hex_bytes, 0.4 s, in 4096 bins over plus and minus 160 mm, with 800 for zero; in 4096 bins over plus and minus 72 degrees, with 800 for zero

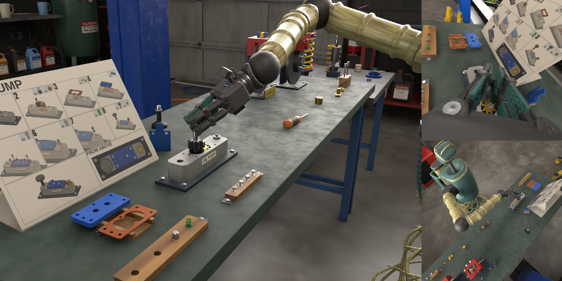R -36 321 970, -76 53 -39, -45 0 89, 11. Camera 453, 0 36 93, 100 0 0

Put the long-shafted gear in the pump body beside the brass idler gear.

79D7FC83E800800800FF3
